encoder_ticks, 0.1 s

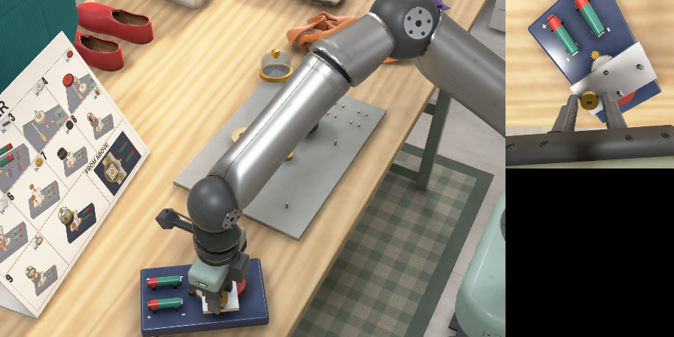R joints -12 50 47 89 -41 59 -116, 470 386 73, 0 0 -100, 11 -99 0, 34. Torso joints 514. Base. Camera 121 909 1027, 33 -60 -73, -87 -49 0
1914,2621,2581,3060,1585,2717,725,34,514,0,0,2048

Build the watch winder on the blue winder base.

1914,2621,2581,3060,1585,2717,727,0,514,0,0,2048
